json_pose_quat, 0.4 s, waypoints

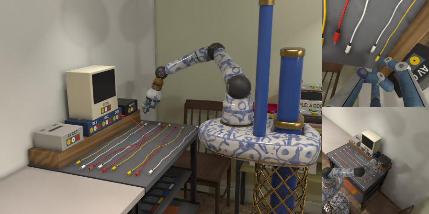R 619 -206 87, 36 0 -93, 93 0 36, 25, tips 0 27 101, 15 9 147, -15 9 146. Base. Camera -211 1549 608, 38 -89 -25, -92 -39 -2
{"arm": {"position": [0.619, -0.206, 0.087], "rotation": [0.130, 0.695, 0.695, 0.131], "gripper": 0.025, "thumb": [0.000, 0.027, 0.101], "index": [0.015, 0.009, 0.147], "middle": [-0.015, 0.009, 0.146]}, "base": [0.000, 0.000, 0.000]}

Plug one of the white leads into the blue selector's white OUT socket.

{"arm": {"position": [0.629, -0.204, 0.057], "rotation": [0.132, 0.694, 0.695, 0.132], "thumb": [0.000, 0.027, 0.100]}}
